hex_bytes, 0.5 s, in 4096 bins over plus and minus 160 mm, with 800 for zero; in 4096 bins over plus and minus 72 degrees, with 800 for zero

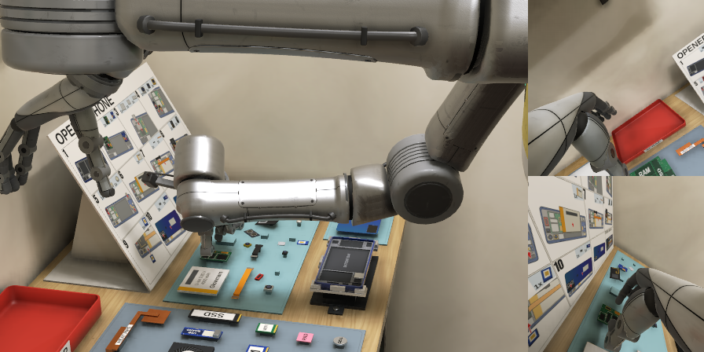R -101 705 1343, -5 100 4, 31 -2 95, 17, tips 16 27 122, 18 74 124, 7 47 81, -11 44 72. L -258 425 988, 0 100 0, 97 0 -23, 104, tips 9 10 133, 25 -112 135, 6 -113 135, -11 -113 131. Base. Camera 736, -1 39 92, 100 2 0

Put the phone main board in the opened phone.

7DC7FF8C97F78087F2D6E800800800800800800800800800800800800800800800800800800000800800800800800800800800800800800800800800800
